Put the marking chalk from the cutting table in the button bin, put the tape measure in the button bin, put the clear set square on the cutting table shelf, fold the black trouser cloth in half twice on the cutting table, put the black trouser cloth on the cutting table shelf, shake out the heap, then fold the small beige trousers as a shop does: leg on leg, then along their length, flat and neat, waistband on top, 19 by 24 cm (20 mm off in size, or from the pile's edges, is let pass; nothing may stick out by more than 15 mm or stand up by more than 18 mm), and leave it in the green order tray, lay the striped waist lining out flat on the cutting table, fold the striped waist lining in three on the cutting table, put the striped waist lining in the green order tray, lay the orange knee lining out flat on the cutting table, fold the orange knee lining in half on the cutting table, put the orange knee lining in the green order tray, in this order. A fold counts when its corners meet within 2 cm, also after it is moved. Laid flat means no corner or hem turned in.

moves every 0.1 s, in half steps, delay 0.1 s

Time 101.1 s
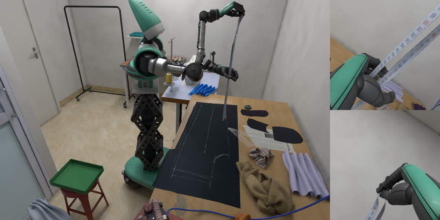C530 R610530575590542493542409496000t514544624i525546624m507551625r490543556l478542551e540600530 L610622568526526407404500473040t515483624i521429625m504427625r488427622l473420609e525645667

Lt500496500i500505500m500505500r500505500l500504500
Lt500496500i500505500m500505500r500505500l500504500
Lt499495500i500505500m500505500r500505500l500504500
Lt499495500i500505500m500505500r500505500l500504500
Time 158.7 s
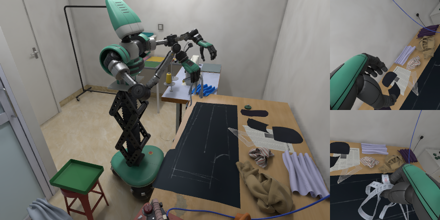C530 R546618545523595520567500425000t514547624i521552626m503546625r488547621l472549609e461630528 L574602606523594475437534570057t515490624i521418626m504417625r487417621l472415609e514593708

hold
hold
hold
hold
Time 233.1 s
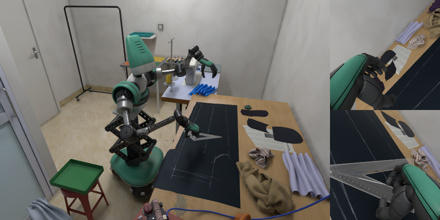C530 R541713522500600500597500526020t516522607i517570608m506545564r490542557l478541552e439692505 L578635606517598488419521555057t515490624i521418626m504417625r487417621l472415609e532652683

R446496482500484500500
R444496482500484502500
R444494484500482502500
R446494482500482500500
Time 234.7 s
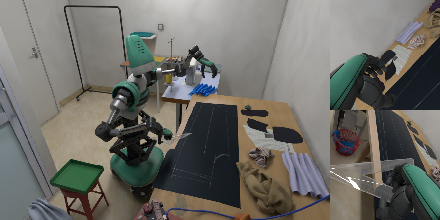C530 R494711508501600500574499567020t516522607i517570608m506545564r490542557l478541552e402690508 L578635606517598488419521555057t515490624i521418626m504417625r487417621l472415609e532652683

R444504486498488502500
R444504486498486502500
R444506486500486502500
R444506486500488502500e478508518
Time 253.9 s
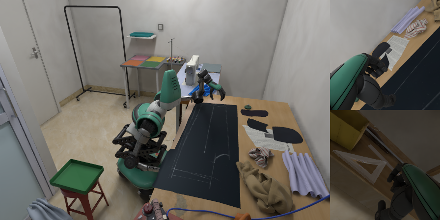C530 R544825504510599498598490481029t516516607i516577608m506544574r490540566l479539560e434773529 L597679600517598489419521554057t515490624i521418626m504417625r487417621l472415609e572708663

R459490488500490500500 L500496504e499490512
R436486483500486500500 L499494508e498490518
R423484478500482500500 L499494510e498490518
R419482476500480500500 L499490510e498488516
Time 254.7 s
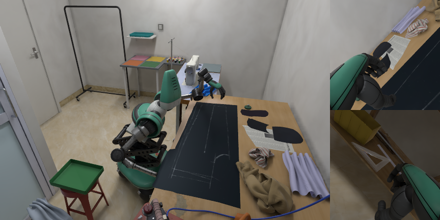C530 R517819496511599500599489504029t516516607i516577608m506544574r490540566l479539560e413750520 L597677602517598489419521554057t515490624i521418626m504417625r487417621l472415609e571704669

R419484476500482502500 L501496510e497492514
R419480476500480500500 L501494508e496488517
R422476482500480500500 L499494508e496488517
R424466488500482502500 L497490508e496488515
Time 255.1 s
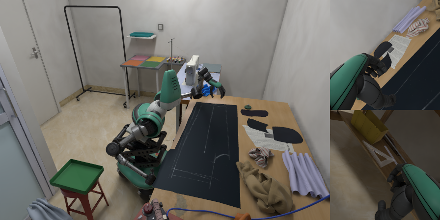C530 R499815492511599501598489517029t516516607i516577608m506544574r490540566l479539560e406741525 L598676604517598489419521554057t515490624i521418626m504417625r487417621l472415609e570702673

R425460494500482504500 L497494508e496490515
R427456496500482504500 L497492508e494488517
R427456496500482504500 L495494509e494488517
R427456496500484504500 L497494506e496492515
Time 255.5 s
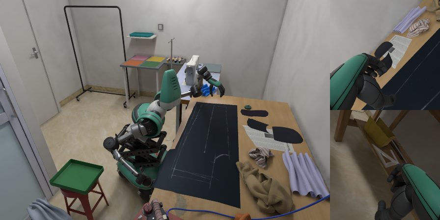C530 R485808490509600502595490528029t516516607i516577608m506544574r490540566l479539560e400735532 L597674606517598488419521554057t515490624i521418626m504417625r487417621l472415609e569700676

R427456496500484504500 L497494506e495490513
R429456495500482504500 L497494508e494488515
R433450493500484502500 L495492509e492488519
R444440488502492498500 L493496509e494490515
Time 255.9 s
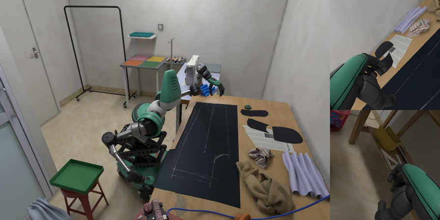C530 R468797489507600503591492542029t516516607i516577608m506544574r490540566l479539560e397730538 L596673608517598488419521554057t515490624i521418626m504417625r487417621l472415609e568697679

R458430484504498496500e494492517 L495500511e494494519
R464426482504500496500e499510514 L493498513e492494521
R466432483504500496500e501510508 L493498513e492494519
R472446487504500496500 L495500509e492492517
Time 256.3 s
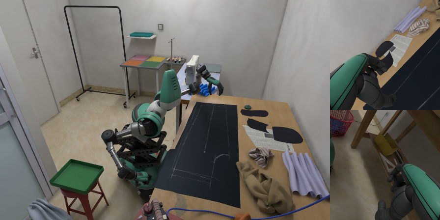C530 R460784487510599504589489543029t516516607i516577608m506544574r490540566l479539560e395728543 L595673610518598488419521554057t515490624i521418626m504417625r487417621l472415609e566696683

R483464490504500496500 L497498506e493492513
R491484495
hold
R500498500
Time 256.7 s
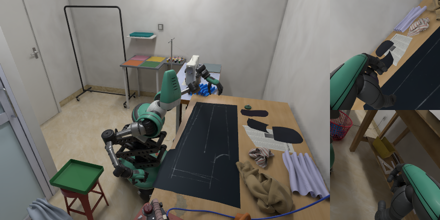C530 R455775485513599506589486543029t516516607i516577608m506544574r490540566l479539560e395728543 L595673611517598488419521554057t515490624i521418626m504417625r487417621l472415609e565695686

hold
hold
hold
R500502500
hold
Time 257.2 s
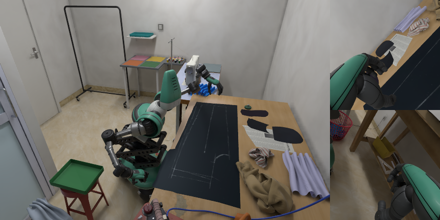C530 R455775485513599506589486543029t516516607i516577608m506544574r490540566l479539560e395728543 L595673611517598488419521554057t515490624i521418626m504417625r487417621l472415609e565695686

hold
hold
R500498500 L498496500
R500490500e500510502 L496486500e499494494
R500478500e500516502 L494474501500500498500e497484492
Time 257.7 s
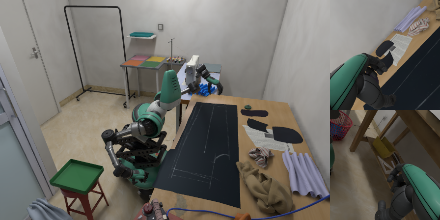C530 R455775485513599506589486543029t516516607i516577608m506544574r490540566l479539560e395728543 L594673611517598488419521554057t515490624i521418626m504417625r487417621l472415609e565694686

R498466500500500498500e500510502 L492460501e491472493
R498458500e498496500 L494454503500500498500e487462495
R498448500e496486498 L496444502e485454494
R500446500500500500500e498482496 L498446502e487454491
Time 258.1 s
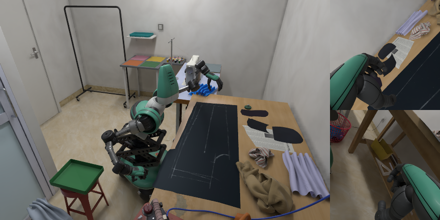C530 R455767485514599506589484543029t516516607i516577608m506544574r490540566l479539560e395730543 L593663611519597488419522554057t515490624i521418626m504417625r487417621l472415609e564688684

R500452500e498480496 L500452500e485456494
R500454500e496474496 L500454500e484454498
R498458500e496470496 L500458500e484458502
R500458500e496470496 L500460500e484460502
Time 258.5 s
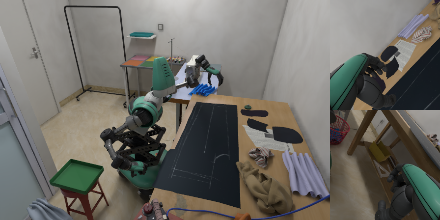C530 R455757485514599506589485543029t516516607i516577608m506544574r490540566l479539560e394725542 L593652612519597488419522554057t515490624i521418626m504417625r487417621l472415609e560678683

R500458500e496470496 L500458500e484458500
R500460500e496470498 L500462500e484460500
R500460500e496468498 L502462500e484460502
R500456500e496468498 L502458500e484458500
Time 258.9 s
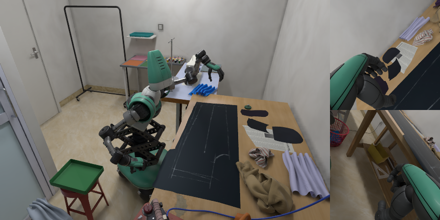C530 R455748485514599506589485543029t516516607i516577608m506544574r490540566l479539560e394719541 L593644612519598488419522554057t515490624i521418626m504417625r487417621l472415609e557669683

R500460500e498468498 L500462500e486460499
R500458500e498468498 L500460500e486460497
R500458500e498466498 L502460500e486460497
R500460500e498466498 L502462500e486458497
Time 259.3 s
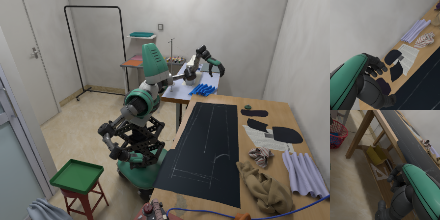C530 R455739485514599506589485544029t516516607i516577608m506544574r490540566l479539560e393712541 L593635611519598488419522554057t515490624i521418626m504417625r487417621l472415609e554660682

R500460500e498466498 L502464500e486460497
R500458500e498466498 L502462500e487460495
R500460500500500502500e500468498 L504464498500500502500e487462493
R500466500e502470500 L504468498e487466493
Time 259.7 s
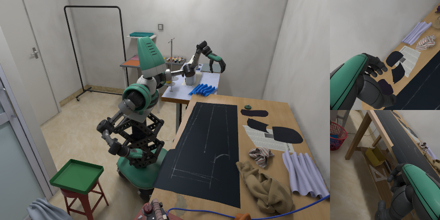C530 R456730485514599506589485544029t516516607i516577608m506544574r490540566l479539560e393704540 L594627611518598488419522554057t515490624i521418626m504417625r487417621l472415609e551652682

R500474500e502470502 L504478500e488474497
R498484500e502482504 L502488500e493488495
R498494500e502496502 L502498500e499502492
R500500500500500502500e502506502
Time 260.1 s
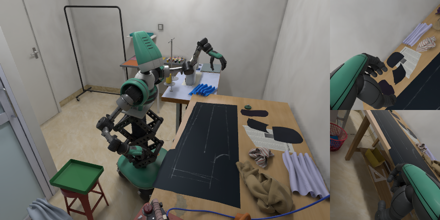C530 R455725485513599506589485544029t516516607i516577608m506544574r490540566l479539560e393698540 L594623611518598488419521554057t515490624i521418626m504417625r487417621l472415609e548646681

Re500504500
hold
hold
Ri500501501 L498496500500500500500
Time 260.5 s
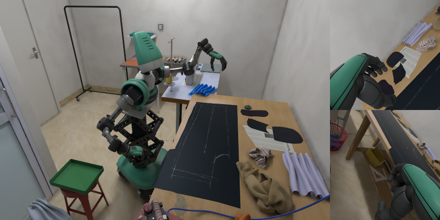C530 R455726485512599506589486543029t516516607i516577608m506544574r490540566l479539560e394699540 L595623611518598488419521554057t515490624i521418626m504417625r487417621l472415609e549647680

Rt501497505i500505507m500500507
Rt502489513i502514515m499505525
Rt499480516i503522515m499529545
Rt497477510i506519509m497552542
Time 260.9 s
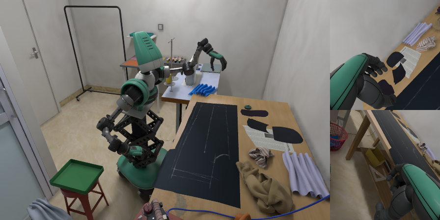C530 R455726485512599506589486544042t518510616i516588619m507545590r490540566l479539560e394699540 L595623611517598488419521554057t515490624i521418626m504417625r487417621l472415609e549647680

Rt499483504i506513502m499552526
Rt500491500i505505500m503533507
Rt500496500m503518500
Ri501500500
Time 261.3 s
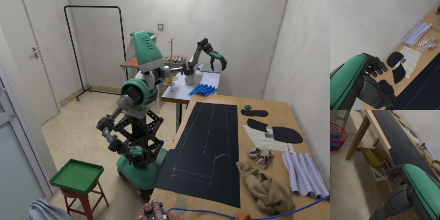C530 R455726485512599506589486544096t516489623i523606624m505600626r490540566l479539560e394699540 L595623611518598488419521554057t515490624i521418626m504417625r487417621l472415609e549647680

B500499500
B499492499
R500500500 B498481497
B497469495
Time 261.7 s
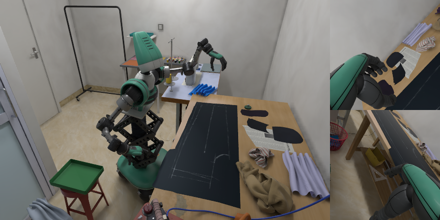C530 R455725484512599506589486543096t515488623i524605625m507606625r490540566l479539560e393699539 L595623611517598488419521554057t515490624i521418626m504417625r487417621l472415609e548647679

B496460493
B495454493
B494453493
B495456493
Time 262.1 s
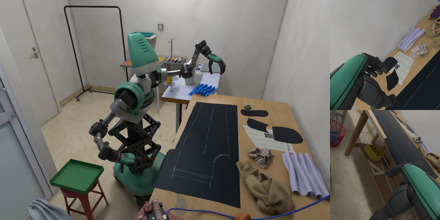C530 R445726466513599506590486542096t515488623i524604625m507606625r490540566l479539560e385699525 L587623589517598488420521556057t515490624i521418626m504417625r487417621l472415609e543647662

B496463494
B497472495
B498483497
hold
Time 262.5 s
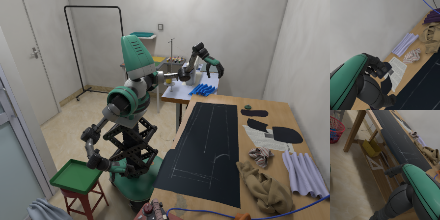C530 R436726453513599506590486540096t515488623i524604625m507606625r490540566l479539560e377699511 L580623574517598488421521557057t515490624i521418626m504417625r487417621l472415609e537647646

hold
hold
hold
hold
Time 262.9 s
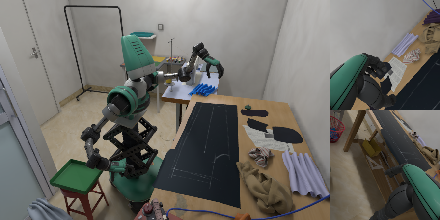C530 R436725453513599505591486540096t515488623i524604625m507606625r490540566l479539560e376699510 L580623574517598488421521557057t515490624i521418626m504417625r487417621l472415609e537647644

hold
hold
R506496501500502498500t500508501i500496500m500496500 L502512518500498500500t500496500i500503500m500504500r500503500l500503500
R514496499502506496500t500513501i500491500m500491500 L502524534500496502500t500494500i500508500m500505500r500505500l500505500
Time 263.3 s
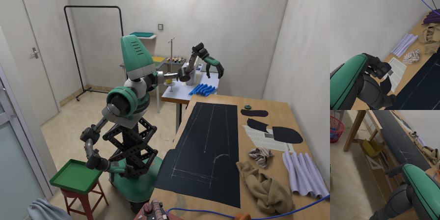C530 R436726452513599506591486540096t515488623i524604625m507606625r490540566l479539560e376699510 L580623573517598488421521557057t515490624i521418626m504417625r487417621l472415609e536647644

R522494498501510492500t500516501i500489500m500488500 L504540554500494502500i500504500m500505500r500505500
R528494497501514490500t500513500m500488500 L503550566502494502500t500495500i500505500m500505500r500505500l500504500
R530492497503514490500t500513500i500492499m500488500 L502554572502494502500t500496500i500504500m500505500r500505500l500504500
R530494495503514490500t500507500i500488500m500488500 L502554574500494504500t500496500m500504500r500505500l500504500
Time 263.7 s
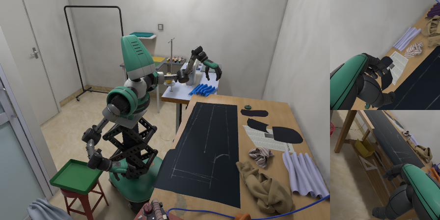C530 R441725452519598505593480532072t515506624i523592625m506593625r490540566l479539560e378701511 L581632585517598489418520554044t515483624i521424626m504423626r487423621l472421609e535654653

R530494495503514488500t500508500i500487500m500488500 L504556574502492504500t500498500m500501500r500503500
R530494495503516488500t500506500i500499500m500499500 L504556572502492504500t501490498i500506498m500503499
R530492495501514490500t501518498i500496500m500495499r500500498l500500498 L502554572502492502500t500499500i500501500m500501500
R530492495501514490500t500502500m500496500r501500500l500499500 L502554574502492502500i500499500
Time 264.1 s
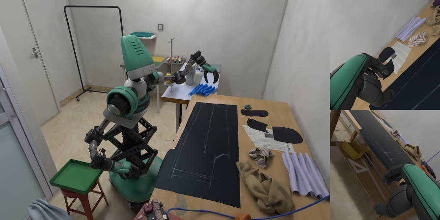C530 R448723450527596505594472522052t515515624i523582625m506583625r490540566l479539560e381704512 L581644601515598491415518550033t516477624i521430625m504427625r487426622l472424609e529662667

R530494497503514490500t500508499i500492499m500492499r500500499l500500499 L504556572502494504500
R530494497503516488500t499493501i500498500m500498501r500500501l500500501 L504556572502494504500
R530494495503516488500 L504556572500492504500e437502569
R530494495501514490500 L502556574500492502500
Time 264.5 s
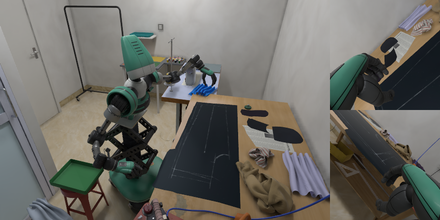C530 R455722449536593503593464511042t515520624i523577625m506577625r490540566l479539559e384707515 L582656616514599493412516545037t515479624i521427625m504427625r487426622l472424609e518667682

R528494495501514490500 L502556574502492502500
R526496497501514490500 L500556572502492504500
R518498498501512490500 L496550561e435472547
R510500499499510490500 L493544549502498504500e460512520
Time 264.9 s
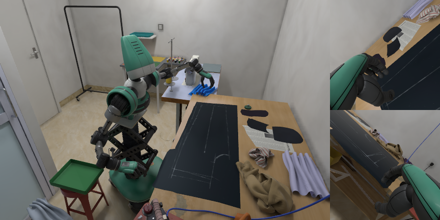C530 R461721448542591500591458501047t515516624i523578625m506578626r490540566l479539560e387710517 L583668632513599494410514540037t515479624i521427625m504427625r487426622l472424609e503663696

R506502497499510490500 L491546547503498506500e474558501
R506504499499510490500 L490554557503496506500
R506504499499512488500 L487562566503496506500
R506504499499512488500 L485564570503496506500
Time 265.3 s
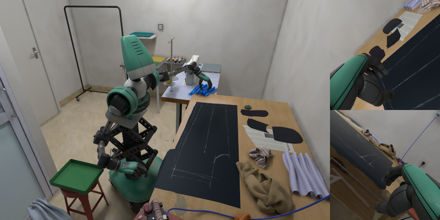C530 R462721448548588497588452496047t515516624i523578625m506578626r490540566l479539560e389713522 L581677641510599495409511540037t515479624i521427625m504427625r487426622l472424609e495672698

R506504499497512488500 L487562568503494506500
R506504499497514488500 L487564566505496508500
R506504499499514488500 L487564566505496508500
R506504499499512488500 L487562566503496506500
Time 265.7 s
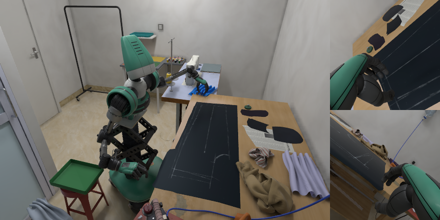C530 R464722447556582490581443487047t515516624i523578625m506578626r490540566l479539560e393715528 L578692657506600498407506537037t515479624i521427625m504427625r487426622l472424609e486685696

R508504499499512488500 L487562568503496506500
R508504499499512488500e511504529 L487562566505496506500
R506504499499512488500e503500526 L486558562503496506500
R504504500499510490500e498498520 L489548551502498504500
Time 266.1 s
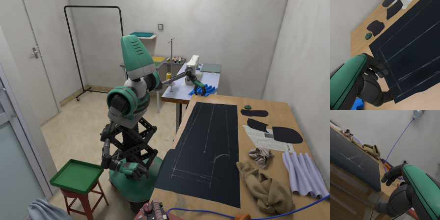C530 R466723447562577484575436481047t515516624i523578625m506578626r490540566l479539560e397717534 L575705671502600499406502534037t515479624i521427625m504427625r487426622l472424609e478692694

R504504500499508494500 L492534537502498504500
Re497498506 L496516519
hold
hold
